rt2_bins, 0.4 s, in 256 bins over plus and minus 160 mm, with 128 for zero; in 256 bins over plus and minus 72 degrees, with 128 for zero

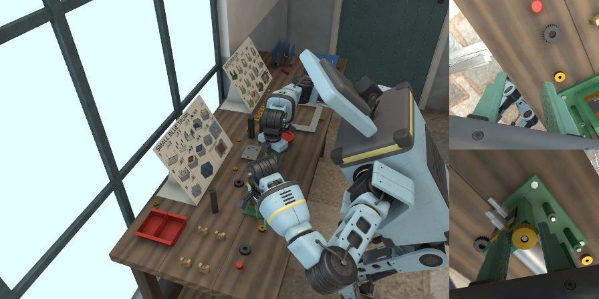R 442 72 150, 0 0 -100, -89 46 0, 34. L 379 401 200, -1 0 -100, 72 -70 -1, 42. Base. Camera 159 1113 1083, 33 -71 -62, -93 -37 -7

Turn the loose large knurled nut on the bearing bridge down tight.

0 128 128 128 128 128 141 218 128 128 128 128 128 128 158 128 128 128
